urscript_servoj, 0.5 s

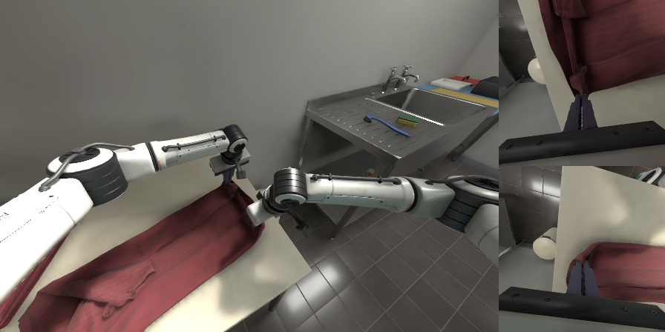R joints 72 29 -89 113 57 -76 53, 440 -30 67, 28 19 -94, -54 84 1, 4. L joints 80 9 -93 62 63 -81 89, 623 89 66, 30 18 -94, -53 85 0, 4. Torso joints 404. Base. Head 0 42. Camera 154 -1 560, 74 0 -67, 0 -100 0
servoj([1.2600, 0.5086, -1.5582, 1.9704, 1.0008, -1.3270, 0.9337]) # right
rq_move(248) # right
servoj([1.3962, 0.1600, -1.6162, 1.0873, 1.0914, -1.4063, 1.5549]) # left
rq_move(248) # left
set_torso([0.404])
set_base([0.000, 0.000, 0.0000])
set_head([-0.0002, 0.7345])

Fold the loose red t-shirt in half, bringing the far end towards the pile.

servoj([1.3537, 0.4153, -1.4462, 2.0086, 1.2067, -1.4683, 1.0049]) # right
rq_move(255) # right
servoj([1.5003, 0.3784, -1.5795, 1.4429, 1.1568, -1.5197, 1.6444]) # left
rq_move(244) # left
set_torso([0.402])
set_base([0.000, 0.000, -0.0001])
set_head([-0.0002, 0.7335])
